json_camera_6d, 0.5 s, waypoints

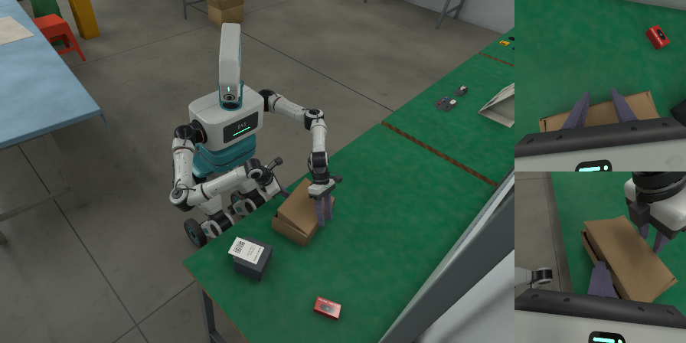R 128 100 1435, 55 43 72, 32 69 -65, 0. L 276 197 1385, 15 94 31, -65 33 -69, 50. Base. Camera 2004, 4 -70 -71
{"right": {"position": [0.128, 0.100, 1.435], "rotation": [0.773, -0.587, -0.240, 0.319, 0.686, -0.654], "gripper": 0.000}, "left": {"position": [0.276, 0.197, 1.385], "rotation": [0.748, 0.098, -0.657, -0.647, 0.330, -0.688], "gripper": 0.050}, "base": [0.000, 0.000, 0.000]}

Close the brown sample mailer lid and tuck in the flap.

{"right": {"position": [0.072, 0.104, 1.394], "rotation": [0.729, -0.654, -0.200, 0.350, 0.607, -0.713], "gripper": 0.000}, "left": {"position": [0.271, 0.171, 1.375], "rotation": [0.744, 0.105, -0.660, -0.652, 0.328, -0.683], "gripper": 0.031}, "base": [0.000, 0.000, 0.000]}
